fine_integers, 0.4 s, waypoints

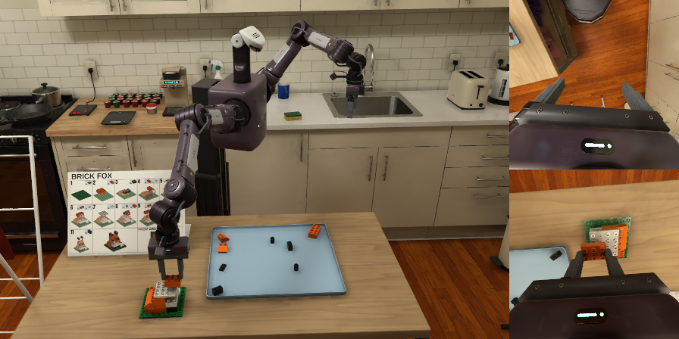R 104 -816 121, 0 0 -100, -94 -35 0, 40. L 498 117 354, 0 0 -100, 0 100 0, 110. Base. Camera 674 -1755 993, -28 85 -44, 95 30 -2
10371,-81634,12056,25772,-17964,38,4046,49821,11711,35441,-2,-31388,-29,11000,0,0,0

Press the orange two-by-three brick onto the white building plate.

10326,-81606,11358,25734,-18059,10,3083,49825,11777,35438,1,-31388,-43,11000,-1,7,1
